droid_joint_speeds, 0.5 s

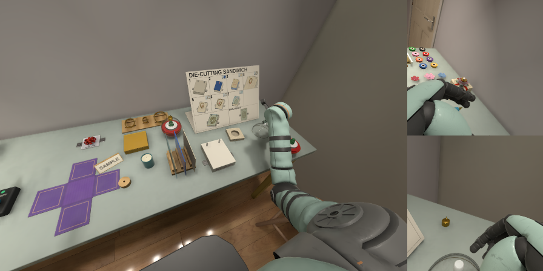R joints 25 28 31 103 25 -111 115, 490 -581 88, 52 -8 -85, -14 -99 0, 20, tips 13 17 104, 13 62 105, 6 36 62. L joints 27 102 44 140 -133 118 -69, 373 287 452, 76 -47 -44, -43 -88 20, 81, tips 13 10 103, 18 -89 104, 3 -89 105. Torso joints 207. Base. Head -24 38. Camera 158 -36 528, 60 -32 -73, -41 -91 7

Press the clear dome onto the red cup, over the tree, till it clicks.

[0.00, 0.03, -0.06, -0.15, -0.08, 0.16, 0.02, 0.75, 0.000, 0.000, 0.000, 0.000, 0.000, 0.000, 0.000, 0.000, 0.000, 0.00, 0.00, 0.00, 0.00, 0.00, 0.00, 0.00, 0.00, 0.000, 0.000, 0.000, 0.000, 0.000, 0.000, 0.000, 0.000, 0.000, 0.000, 0.000, 0.000, 0.000, 0.00, 0.00]
